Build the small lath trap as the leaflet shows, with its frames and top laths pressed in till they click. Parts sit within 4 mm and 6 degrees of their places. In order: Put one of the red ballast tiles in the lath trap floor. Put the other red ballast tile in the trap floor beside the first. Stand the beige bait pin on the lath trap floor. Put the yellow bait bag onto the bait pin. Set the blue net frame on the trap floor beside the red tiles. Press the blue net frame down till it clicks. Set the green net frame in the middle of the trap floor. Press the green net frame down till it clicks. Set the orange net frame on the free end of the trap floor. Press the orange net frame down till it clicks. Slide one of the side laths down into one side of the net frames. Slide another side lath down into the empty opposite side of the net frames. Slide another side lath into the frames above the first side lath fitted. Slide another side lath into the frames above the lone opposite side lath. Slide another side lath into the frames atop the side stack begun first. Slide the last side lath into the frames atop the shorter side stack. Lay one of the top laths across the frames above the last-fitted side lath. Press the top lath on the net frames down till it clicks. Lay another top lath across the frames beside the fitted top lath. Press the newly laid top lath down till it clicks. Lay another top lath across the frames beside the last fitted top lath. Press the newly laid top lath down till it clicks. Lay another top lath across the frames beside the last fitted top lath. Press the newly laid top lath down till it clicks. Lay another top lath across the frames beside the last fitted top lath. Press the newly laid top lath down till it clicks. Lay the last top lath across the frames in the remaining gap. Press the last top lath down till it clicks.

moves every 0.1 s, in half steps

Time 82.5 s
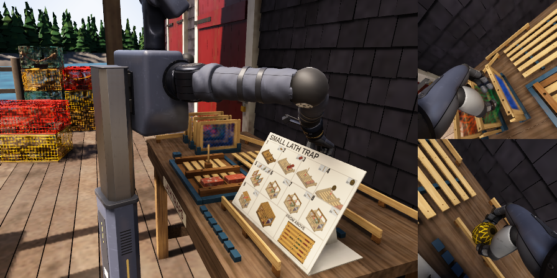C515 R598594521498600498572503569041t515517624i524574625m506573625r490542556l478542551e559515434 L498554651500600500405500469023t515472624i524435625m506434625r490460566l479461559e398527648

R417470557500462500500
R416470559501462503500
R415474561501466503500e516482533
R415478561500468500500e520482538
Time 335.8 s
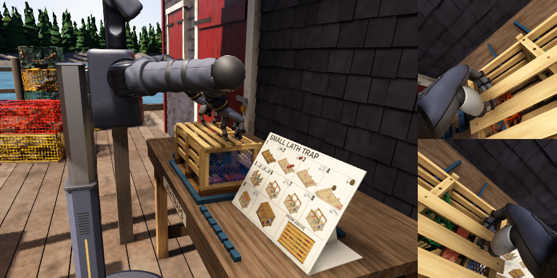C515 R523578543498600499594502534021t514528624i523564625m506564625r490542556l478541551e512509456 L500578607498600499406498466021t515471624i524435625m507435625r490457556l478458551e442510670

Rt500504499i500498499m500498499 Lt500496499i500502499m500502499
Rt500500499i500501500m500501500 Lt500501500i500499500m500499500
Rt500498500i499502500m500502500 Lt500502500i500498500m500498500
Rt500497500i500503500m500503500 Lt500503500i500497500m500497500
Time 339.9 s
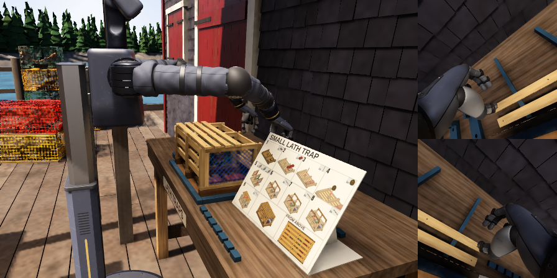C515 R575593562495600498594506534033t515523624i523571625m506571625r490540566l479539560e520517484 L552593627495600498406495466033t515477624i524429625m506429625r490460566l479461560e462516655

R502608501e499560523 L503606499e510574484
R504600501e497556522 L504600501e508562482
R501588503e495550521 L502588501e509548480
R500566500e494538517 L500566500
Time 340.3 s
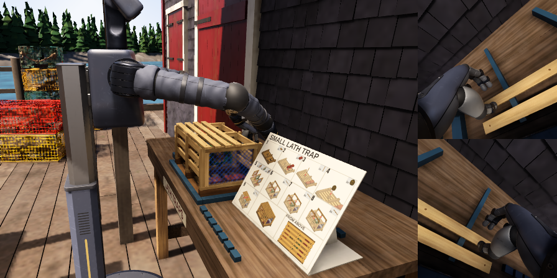C515 R576613562495600498594506534033t515523624i523571625m506571625r490540566l479539560e519530489 L553614627495600498406494466033t515477624i524429625m506429625r490460566l479461560e464530651

R498542499 L498540499
R499522497 L498520499
L498508499
hold
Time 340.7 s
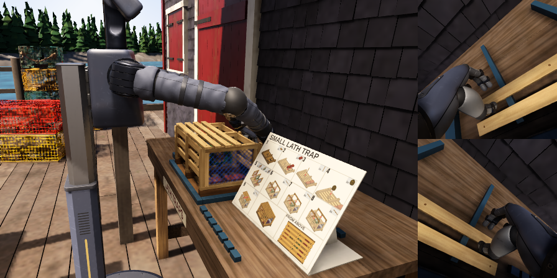C515 R576618562495600498594505534033t515523624i523571625m506571625r490540566l479539560e519533491 L552618626495600498406495466033t515477624i524429625m506429625r490460566l479461560e465534649

hold
R498516499 L500514500
R498530499 L500530500
R500532500 L498532499
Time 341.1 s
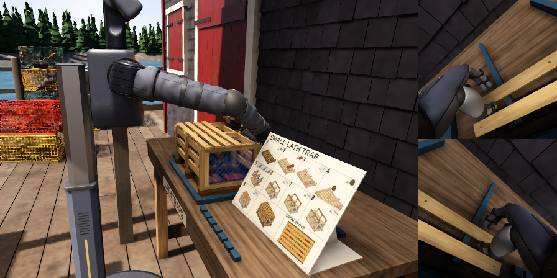C515 R576622562495600498594505534033t515523624i523571625m506571625r490540566l479539560e518536492 L552622626495600498406495466033t515477624i524429625m506429625r490460566l479461560e465536648

R502524501 L500524500
R500514500 L500514500
hold
hold
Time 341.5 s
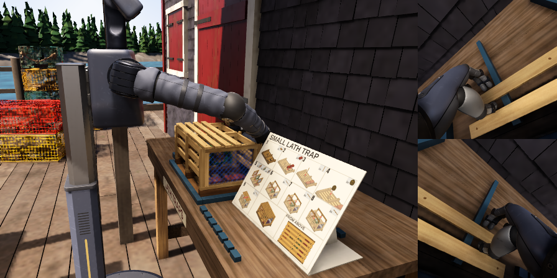C515 R576624562495600498594505534033t515523624i523571625m506571625r490540566l479539560e518538493 L552625626495600498406495466033t515477624i524429625m506429626r490460566l479461560e465538647

Rt500504500i500497500m500496500 Lt500496500i500503500m500505500
Ri500496500m500495500 Lt500495500i500504500
Rt500504500m500495500 Lt500495500i500504500m500506500
Rt500504500i500496500m500495500 Lt500496500i500504500m500506500
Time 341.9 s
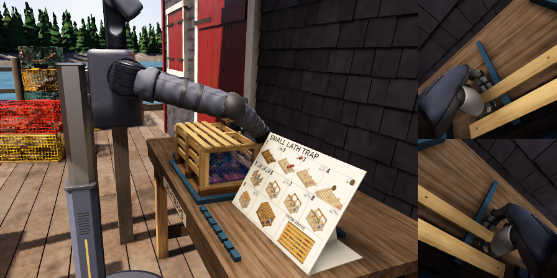C515 R576624562495600498594505534025t515526624i523567625m506566625r490540566l479539560e518538493 L552625626495600498406495466025t515473624i524433625m507434626r490460566l479461560e465538647

Ri500496500m500495500 Lt500501500i500504500m500501499
Rt500498500i500496500m500501500 Li500504500m500500499
Rt500501500i500501500m500499499 Lt500497499i500499500m500502499
Rt501509498i500498499m500496498r500500499l500500499 Lt501488497i499502499m500506498r500500499l500500499
Rt502518495i499495498m500492497r500500497l501500497 Lt501481495i499506498m499509497r500500497l500500497
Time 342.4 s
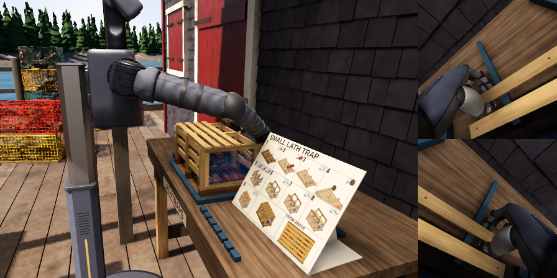C515 R576624562495600498594505534023t515526624i524565625m506565625r490540566l479539560e518538493 L552625626495600498406495466023t515473624i524435625m507436625r490460566l479461560e465538647

Rt502521494i499491497m499490496 Lt502479494i499509497m499511496l501500497
Rt501519494r500500497l501501497 Lr500500497
Rm499489496r500500497l501500498 Lm500512496r500500497l501499497
Rl500500498
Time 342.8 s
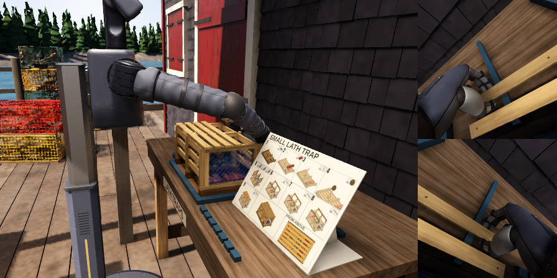C515 R576624562495600498594505534021t515529624i524564625m506564625r490540562l479540556e518538493 L552625626495600498406495466021t515472624i524436625m506436625r490460562l480461556e465538647

Rt502518495r500500497l500500498 Lr500500497l500500498
Lr500500497l500500498
R498496499r500501497l500501498 L500496500
R500472500 L500472500r499499497l500499498
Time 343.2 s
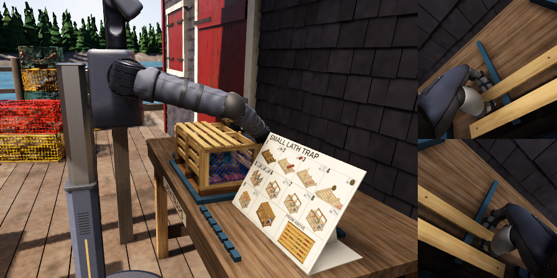C515 R576624562495600498594505534021t515528624i524564625m506564625r490540559l479540554e518538493 L552624626495600498406495466021t515472624i524436625m507436625r491460559l479460553e465538647

R500446500 L500446500
R500430500i499492498r499501498l500501498e510454482 L500430500e496456518
R498424499e508450482 L498424499r500499499l500499499e495452520
R498420499e507452479 L498420499e494452517
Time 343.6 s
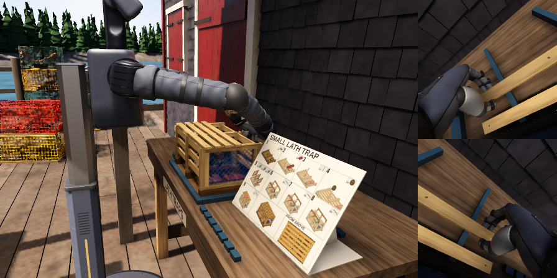C515 R576610562495600498594505534021t515528624i524564625m506564625r490542556l478541551e520529489 L552611627495600498406495466021t515472624i524436625m507436625r490459557l479459552e464529651

R496418499m500490496r500502499e505454480 L496416499
R487408494e502448469 L487408496r500499499
R474404489e500446462 L474404489
R455408483 L455408483
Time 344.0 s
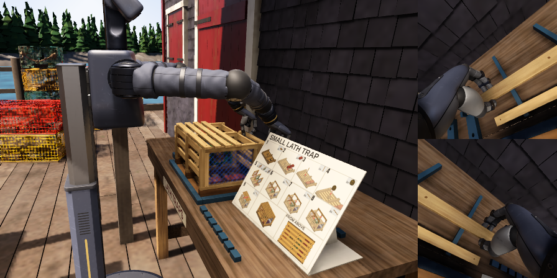C515 R573591561495600498594505534021t515528624i524564625m506564625r490543556l478542551e520518482 L550591625495600498406495466021t515472624i524436625m507436625r490458556l478459551e461518657

R442414478 L442414478
R431424474 L432426475
R429430474e485454451 L429430474
R423450472e484462454 L423448472e465466522
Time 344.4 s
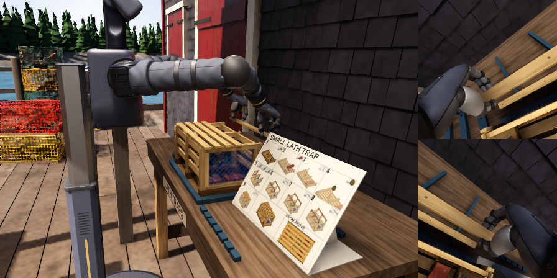C515 R559573556496600499594504534021t515528624i524564625m506564625r490543556l478542551e517508471 L535574620496600498406495466021t515472624i524436625m507436625r490458556l478459551e452509663

R417470470e485476457 L417470470e463474521
R421494471e487490464 L421494471
R429514474 L431512473
R442518478 L442520478
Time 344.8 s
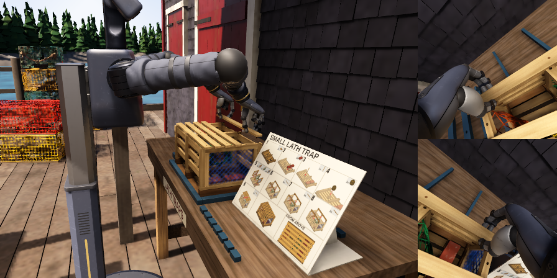C515 R541571550496600499594504534021t515528624i524564625m506564625r490543556l478542551e514505462 L518571614496600498406496466021t515472624i524436625m507436625r490458556l478459551e445506668

R455516483 L453518482
R468512489 L467512487
R477508492 L477506492
R487504496 L489504496
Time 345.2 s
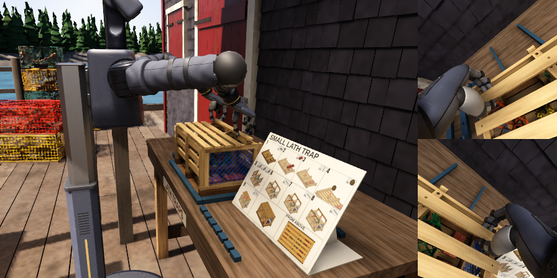C515 R534573547495600498594505534021t515528624i524564625m506564625r490543556l478542551e513507459 L510574611495600498406495466021t515472624i524436625m507436625r490458556l478459551e443508669

hold
Lm498512495r500499500
hold
hold
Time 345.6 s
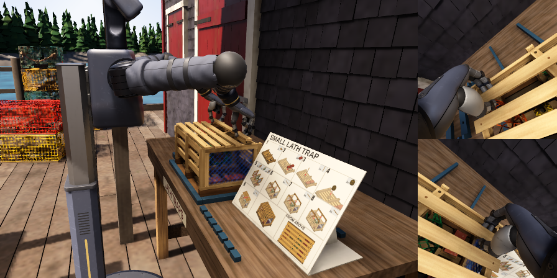C515 R533574547495600498594505534021t515528624i524564625m506564625r490543556l478542551e513507459 L510574611495600498406495466021t515472624i524436625m506436625r490457556l478459551e443508669

hold
R500500500501500498500 L498500499501500498500
R500502500
R498504499501500498500 L498502499501500496500
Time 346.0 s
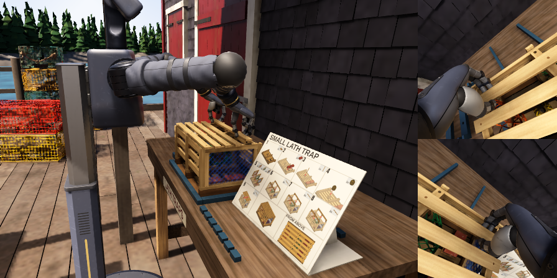C515 R533574547496600499594504534021t515528624i524564625m506564625r490543556l478542551e513507459 L510574611496600499406496466021t515472624i524436625m505436625r490457556l478459551e443508669

R498502499501500496500
R498502499 L498502499
R498506499 L500504500
R500508500 L500508500
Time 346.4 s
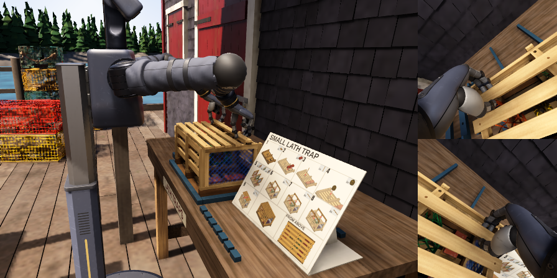C515 R533575547498600499594503534021t515528624i524564625m506564625r490543556l478542551e513508459 L510575611497600499406497466021t515472624i524436625m505436625r490457556l478459551e443509669

R500510500 L500510500
R500510500 L500508500
L500504500
L500502500
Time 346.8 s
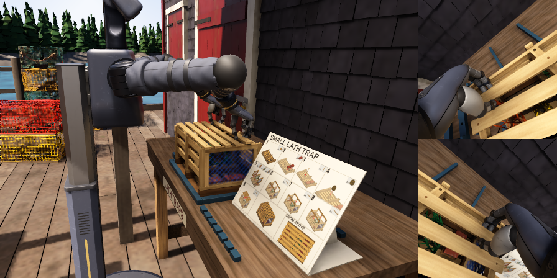C515 R533577547498600499594502534021t515528624i524564625m506564625r490543556l478542551e514509459 L510577611497600499406497466021t515472624i524436625m505436625r490457556l478459551e443510669

hold
hold
R500504500 L500504500t501482495i499507499
R500508500t500513497i499495499m500493498 L500508500t501487497i499505499m500509496
Rt500504499i500498499m500498499 Lt500495499i500502499m500503499
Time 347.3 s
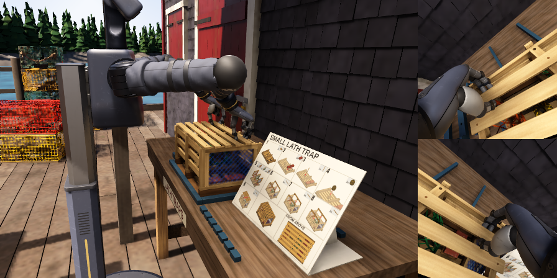C515 R533578547498600499594503534021t515528624i524564625m507564625r490543556l478542551e514509459 L510577611497600499406497466021t515472624i524436625m505436625r490457556l478459551e443510669

R500502500t500499500i500501500m500501500 Lt500501500i500499500m500499500
Rt500498500i500502500m500502500 Lt500502500i500498500m500498500
Rt500498500i500503500m500503500 Lt500503500i500497500m500497500
hold
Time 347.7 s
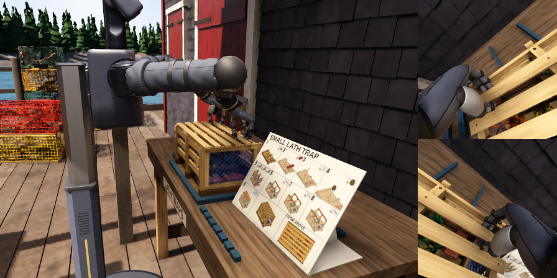C515 R533578547498600499594503534025t515527624i524566625m507566625r490543556l478542551e514509459 L510578611497600499406497466025t515473624i524434625m506434625r490457556l478459551e444511669

Rt500498500i500501500 Li500499500
Rt500497500 Lt500503500
R498496499 L498498499i500501500
R500484500 L498486499t500504500e501486496
R500472500i500497500m500496500r500497510l501498509 L498472499501500498500t500502501i500503501m501505500r500503510l501502509
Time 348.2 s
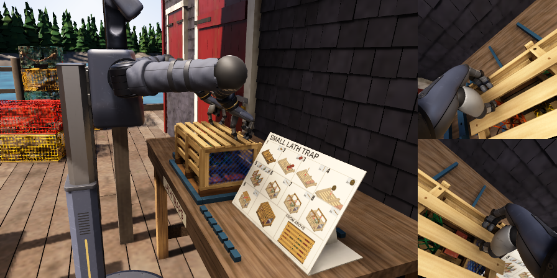C515 R533577547498600499594503534028t515524624i524567625m507568625r490543556l478542551e514509459 L510577611497600499406497466027t515475624i524433625m506432626r490457556l478459551e443509669

R496476499501500496500m500495500e497484497 L496476499501500496500i500504501
R494488498502500494500i500496500m500495500r500498508 L496488499501500496500i500505500m500506500
Ri500496500m500495500l500500502 L498496499501500496500i500507500m500506500l500500502
Rm500495500 Li500507500m500506500
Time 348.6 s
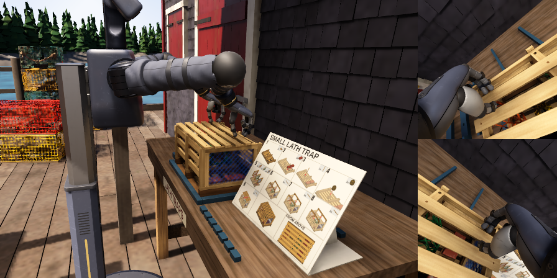C515 R533573547500600500594500534024t515524624i524563625m507562625r490540566l479539560e513507459 L509573611500600500406500466022t515476625i524439626m506439626r490460566l479461560e443508669

R500508500i500496500m500495500 L502508501i500506500m500506500
R500516500i500496500m500495500 L500516500i500507499m500506499
R500518500i500496500m500495500 L500518500i500507499m500506499
R498516499i500496500m500495500 L498520499t500493499i500502499m500502499l500500499
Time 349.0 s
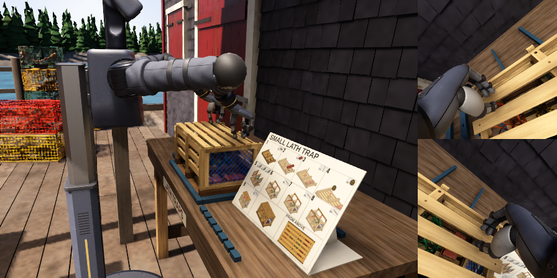C515 R533575547501600500594499534018t515523624i524558625m507555624r490540566l479539560e513508459 L510575611501600500406501466014t515476625i524447625m506447625r490460566l479461560e443509669

R496516499i500496500m500496501 L496520499t501487498i499504499m500503499r500500498l500500498
Ri500498500m500496501 Lt501483496i498506498m499505498r500500497l500500497
Rt500506499m499500500 Lt501486496i498507498m499505498r500500497l501500497
Rt501511499i499498499m499499499r500500498l500500498 Lm500504499r500500497
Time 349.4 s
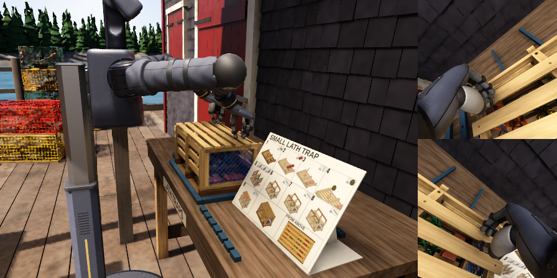C515 R534575547502600500594498534014t515525624i524556625m507552624r490540566l479539560e514508459 L511575611502600500406502466000t516460622i523449625m506452623r490460563l479461557e443509669

Rt501516497i499494498m499495498r500500497l501500497 Lt500495499i499507498m500503499r500500497l501499498
R495514496r500500497 Lt500495499m500504499r500500497l500500498
R495512496r500500498 L492516499l500500498
R497504497t500506498i499496498m500503500r500501500 L492508497t500498500i499502499m500498500r500500501l501500500
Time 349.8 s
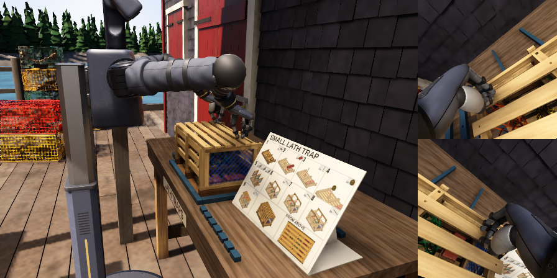C515 R533575547501600501594498534005t516532623i524557626m506548623r490540563l479539557e513508459 L511575611502600500406502466000t516459622i524450626m506453624r490460560l479461554e443509670

R498494499t499500500i499503499m501512502r500500502l500500502 L494496498t499503502i501493501m500492501r500499504l500500502
R508478503498500506500t499485502i500514500m501523503 L506476502500500506500t499515502i501484500m500483501r500500504l499499504
R525466508497500508500t499483502i501518500m501522502r500500502 L527462509497500508500t499521502i500480501m500478501l500500503
R556478521494500513500i500513500r500500502l500500501e509478528 L560480522496500513500i500482500m500481501r499500502l500500502e520480486
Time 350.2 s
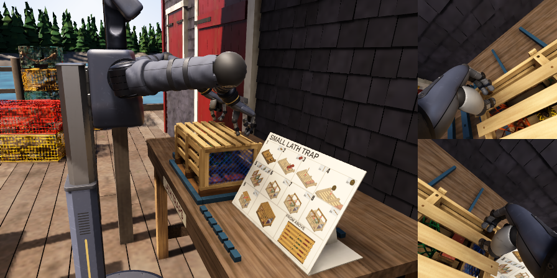C515 R536571547498600499594502534029t515525624i524569625m507568625r490540565l479539559e513506459 L512571612498600499406498466021t515472624i524436626m506437625r491460564l479460558e443507669

R584500533492500518500m500506500e517488550 L590506535494500519500t500509500i499490499e537492477
R601514538492500523500e521502564 L605520540492500523500r500500502l500500501e551508469
R601524538492500523500 L602528536490500522500e558516460
R585544531494500517500 L581544529492500518500l500501501
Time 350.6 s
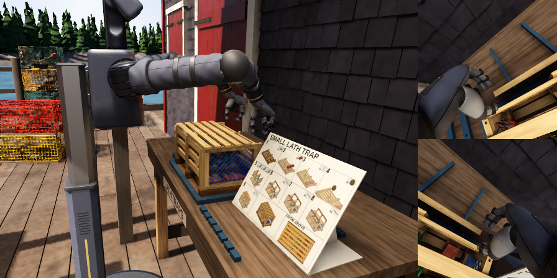C515 R555573555481598493592520533039t515520624i524574625m507574625r490540566l479539559e518506473 L533574619481598493408480467040t515481624i523426625m506426626r490460566l479460559e454508662

R561566520496500511500 L554566520496500513500
R534588512497500508500 L530588512497500508500
R517602506e504536518 L515602507e521550482
R509610503e502554526 L507608504
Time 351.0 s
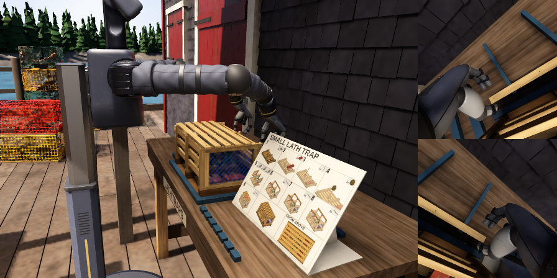C515 R564591558474596491590527533040t515520624i524574625m507574625r490540566l479539559e520516484 L541592622474596490410472468040t515481624i523426625m506426626r490460566l478461560e461518656

R506606502e501566523 L504606501500500500500
R503602499500500500500e497562520 L502600501
R503584499500500500500e495546520 L502582501
R499560497e497532516 L500558500
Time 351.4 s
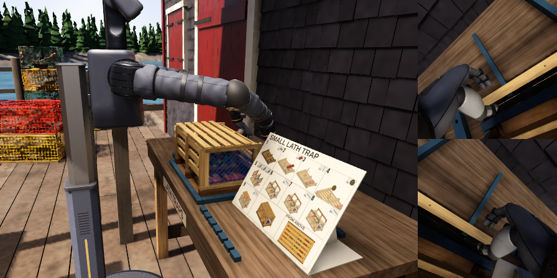C515 R565613558474596491590528533040t515520624i524574625m507574625r490540566l479539559e520529489 L542613623473596490410472468040t515481624i523426625m506426626r490460566l478461560e464529652

R498534499 L498534499
R498514499 L498516499
R498504499
hold
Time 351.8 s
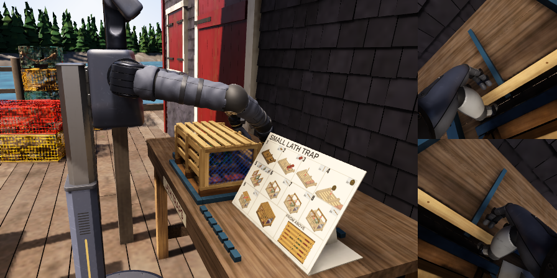C515 R565618558474596491590528533040t515520624i524574625m507574625r490540566l479539559e519531490 L542618623474596490410472468040t515481624i523426625m506426626r490460566l478461560e464532650

hold
R500518500 L500518500
R500536500 L498536499
R500540500 L498540499
